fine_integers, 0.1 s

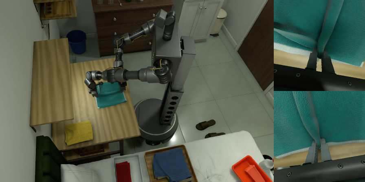R 367 42 769, 1 0 -100, 33 -94 0, 9. L 585 115 769, -16 -6 -99, -32 95 -1, 12. Base. Camera 255 1177 2429, -1 -57 -82, -100 -5 5
36729,4156,76866,30966,5271,82,908,58514,11533,76866,4861,-29346,501,1213,0,0,0

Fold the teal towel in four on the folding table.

36719,4053,77505,30945,5288,28,563,58434,11519,77447,4861,-29314,532,753,-9,0,-4
